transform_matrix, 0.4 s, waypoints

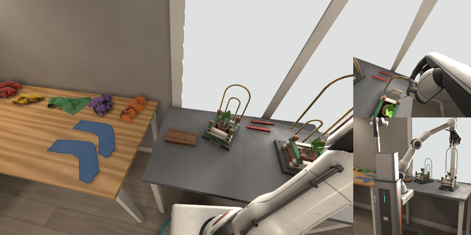R 494 -459 447, 0 9 -100, 95 -32 -3, 0, tips 25 55 154, 27 76 156, 9 64 89, -14 60 80, -31 59 72. Base. Camera 23 158 689, 71 3 -70, 4 -100 0
matrix: 0.325 0.946 0.002 0.494 0.942 -0.324 0.092 -0.459 0.087 -0.028 -0.996 0.447; gripper: 0.000; thumb: 0.025 0.055 0.154; index: 0.027 0.076 0.156; middle: 0.009 0.064 0.089; ring: -0.014 0.060 0.080; little: -0.031 0.059 0.072
base: 0.000 0.000 0.000

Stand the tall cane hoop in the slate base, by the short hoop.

matrix: 0.281 0.960 0.007 0.510 0.956 -0.280 0.091 -0.467 0.089 -0.019 -0.996 0.346; thumb: 0.025 0.058 0.152; index: 0.028 0.072 0.154; ring: -0.014 0.060 0.079; little: -0.030 0.059 0.072
